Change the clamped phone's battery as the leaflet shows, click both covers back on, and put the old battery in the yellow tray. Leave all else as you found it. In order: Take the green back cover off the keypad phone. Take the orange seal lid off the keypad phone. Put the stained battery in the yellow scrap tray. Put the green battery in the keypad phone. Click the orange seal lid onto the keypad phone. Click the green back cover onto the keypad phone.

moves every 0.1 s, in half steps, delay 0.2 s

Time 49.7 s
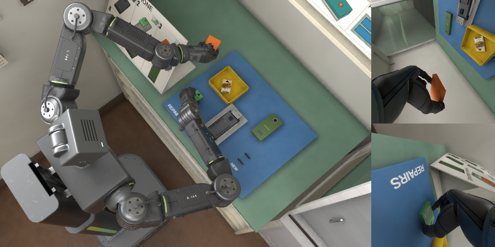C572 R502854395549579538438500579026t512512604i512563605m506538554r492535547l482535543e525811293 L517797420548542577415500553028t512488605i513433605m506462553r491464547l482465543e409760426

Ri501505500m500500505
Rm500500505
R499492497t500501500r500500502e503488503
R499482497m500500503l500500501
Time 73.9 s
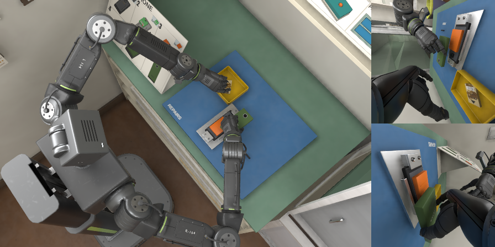C572 R540843363557570544439500579035t513507605i513572605m506538553r492535547l482535543e522815253 L528823398556571544438500578048t513502604i512419605m506464563r492466556l482467550e428755415

R470512501
hold
hold
hold
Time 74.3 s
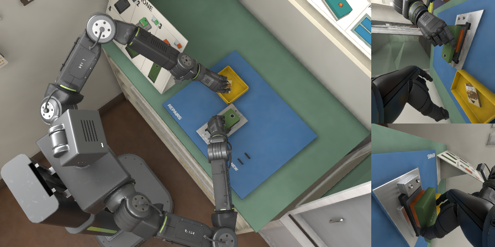C572 R530844363556570544438500579035t513507605i513572605m506538553r492535547l482535543e521818253 L528823398556571544438500578048t513502604i512419605m506464563r492466556l482467550e428755415

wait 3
R498500499
hold
hold
R498504499498500499500
R498508499
R498512499
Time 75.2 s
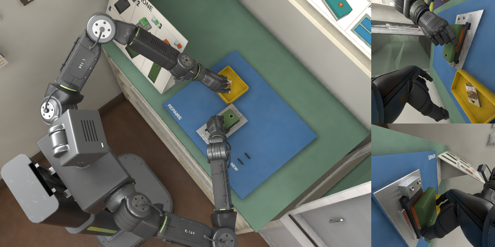C572 R529845363556570544438499579035t513507605i513572605m506538553r492535547l482535543e520819253 L528823398556571544438500578048t513502604i512419605m506464563r492466556l482467550e428755415

R498516499
R498516499
R498514499t501515499i501486499
Rt500505500i500495500
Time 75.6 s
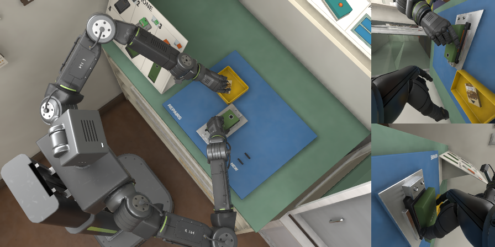C572 R529847363556570544438500579035t513507605i513572605m506538553r492535547l482535543e520819253 L528823398556571544438500578048t513502604i512419605m506464563r492466556l482467550e428755415

Rt500499500i500501500
R498498499t500499500i500501500
Rt500498500i500502500
Rt500498500i500502500
Rt500495500i500505500m500500501r500500501l500500501
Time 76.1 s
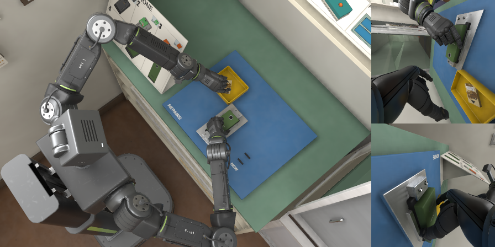C572 R529849363556570544438500579038t513505605i513574605m506538553r492535547l482535543e520820253 L528823398556571544438500578048t513502604i512419605m506464563r492466556l482467550e428755415

Ri500504500m500499505r500499504l500499503
Rm500500505r500499503l500499502
R498494499t500498500m500500505r500499506l501499504
R497486501m500500505
R497478501t500505500i500495500r500499504l500499504
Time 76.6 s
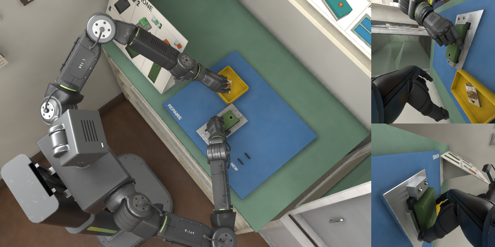C572 R529849363556570544438500579045t513500605i513579605m506537558r492534551l482534546e520820253 L528823398556571544438500578048t513502604i512419605m506464563r492466556l482467550e428755415

R497474501499500502500t500511500i500489500
R497478501i500488500
Rt500509500i500489500
Rt500508500i500490500
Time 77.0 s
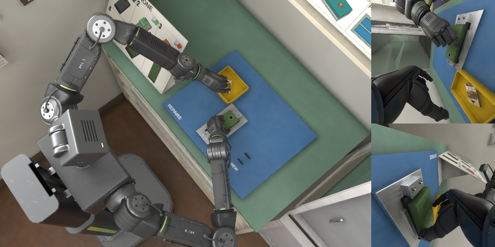C572 R529846363556571544438500579035t513506605i513571605m506537562r492533555l482533550e520819253 L528823398556571544438500578048t513502604i512419605m506464563r492466556l482467550e428755415

Rt500508500i500495500
R498502499t500498500
Rt500504499i501492499r500501499l501500499
R496504499t500501500i500498500r500501500l501500500
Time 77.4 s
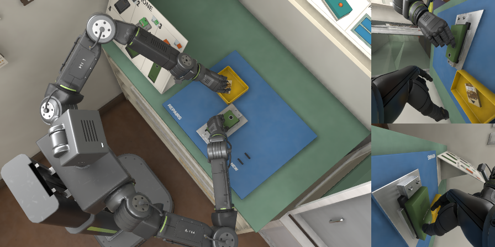C572 R529845364555571544438500579021t513516605i513561605m506537562r492533555l482533550e521818254 L528823398556571544438500578048t513502604i512419605m506464563r492466556l482467550e428755415

R496506499t500505500
R496510499t500505499i500497499
R498512499t500503500i500501500
R497516501i500502500
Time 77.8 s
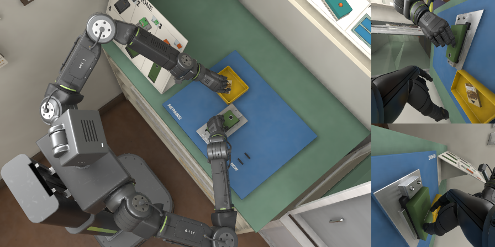C572 R529845363555571544438500579018t512517605i513558605m506537562r492534555l483533550e521819253 L528823398556571544438500578048t513502604i512419605m506464563r492466556l482467550e428755415

R500520500t502502500
R500522500
R500524500
R499524502t504501500i501502501
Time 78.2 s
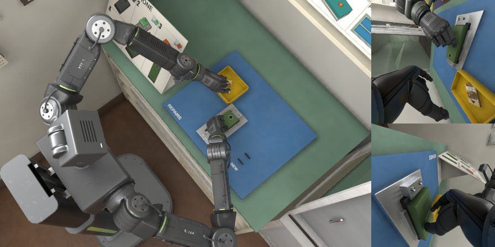C572 R529846363556570544438499579016t510519604i512558605m506537562r492534555l483533550e520819253 L528823398556571544438500578048t513502604i512419605m506464563r492466556l482467550e428755415

R499524502t505501500
R499520502
R500514500t506502500i501503501
R500502500t507495500i502511501
R500488500t507488501i502518501
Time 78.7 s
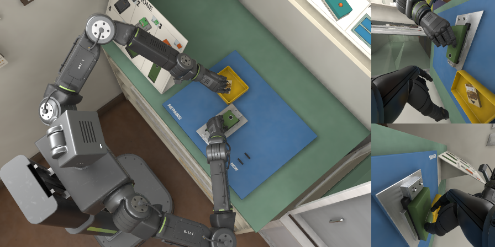C572 R529846363556570545438498579016t510519604i512558605m506537562r492534555l483533550e520819253 L528823398556571544438500578048t513502604i512419605m506464563r492466556l482467550e428755415

R499478502t508479500i503527499
R497470501t507473499i503529497
R496472499t501483499i500511499
Rt496495500i498498501
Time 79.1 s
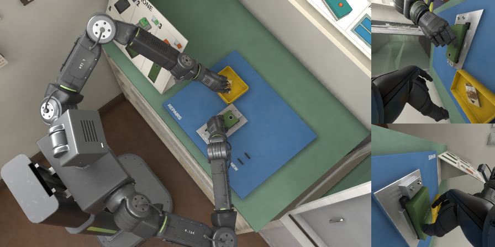C572 R529845364555571544438500579034t515509605i514574606m506537562r492534555l483533550e521819253 L528824398555571544438500578048t513502604i512419605m506464563r492466556l482467550e428755415

R498492499t495503501
hold
Rt498503500i499498500
hold
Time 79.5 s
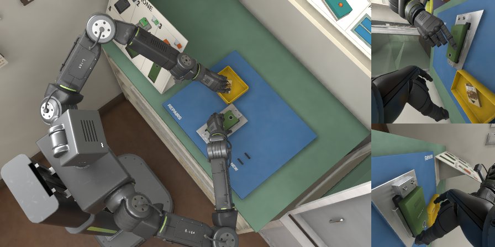C572 R529842363555571544438500579053t514495604i513583605m506537562r492534555l483533550e521817254 L528823398556571544438500578048t513502604i512419605m506464563r492466556l482467550e428755415

R499498497
R502492492
R512484483
R525470466
R541456448
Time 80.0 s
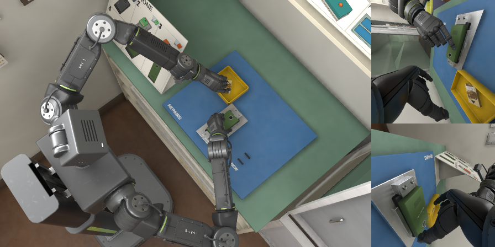C572 R529841363555571544438500579049t513498604i512581605m506537562r492534555l483533550e521817253 L528823398556571544438500578048t513502604i512419605m506464563r492466556l482467550e428755415

R552444434
R559438426
R559436426
R555440431
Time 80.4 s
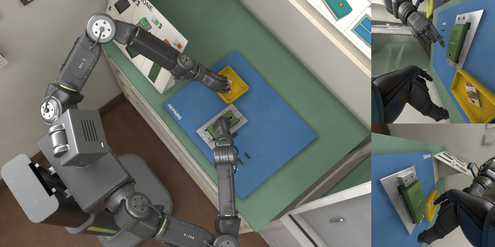C572 R535836356555571544438500579049t513498604i512581605m506537562r492534555l483533550e521811247 L528823398556571544438500578048t513502604i512419605m506464563r492466556l482467550e428755415

R543452444
R529464461
R515480478
R507490492
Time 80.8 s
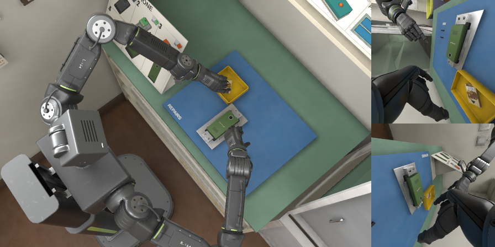C572 R544826345555571544438500579049t513498604i512581605m506537562r492534555l483533550e519803237 L528823398556571544438500578048t513502604i512419605m506464563r492466556l482467550e428755415

R501496498
hold
hold
hold
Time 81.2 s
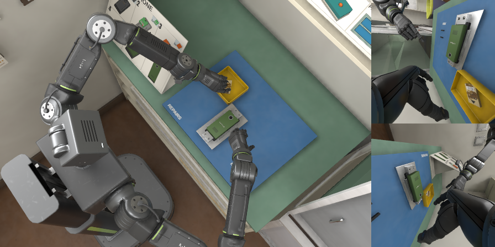C572 R547824342555571544438500579049t513498604i512581605m506537562r492534555l483533550e518801236 L528823398556571544438500578048t513502604i512419605m506464563r492466556l482467550e428755415

hold
hold
hold
hold
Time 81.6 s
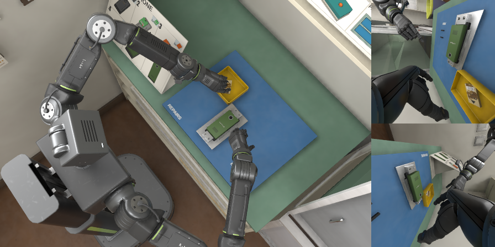C572 R547824342555571544438500579049t513498604i512581605m506537562r492534555l483533550e518801236 L528823398556571544438500578048t513502604i512419605m506464563r492466556l482467550e428755415

hold
hold
hold
hold
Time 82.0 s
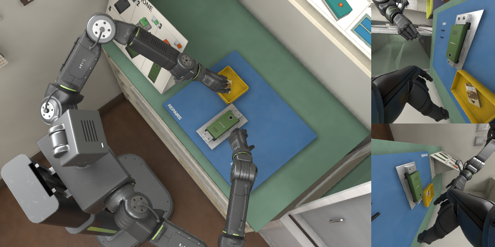C572 R547824342555571544438500579049t513498604i512581605m506537562r492534555l483533550e518801236 L528823398556571544438500578048t513502604i512419605m506464563r492466556l482467550e428755415

done
